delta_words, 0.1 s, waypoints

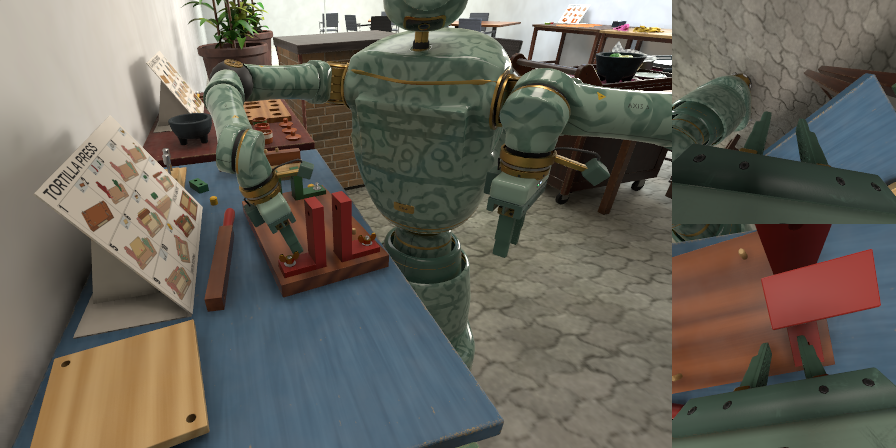R -97 411 628, 31 94 13, 39 0 -92, 37. L 257 340 505, 0 100 0, -65 0 -76, 36. Base. Camera 483, -2 51 86, 100 3 0

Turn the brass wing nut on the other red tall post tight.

R right 6 near 11 tipaway 1 tipright 2 open 1 L near 1 tipaway 0 B500500500
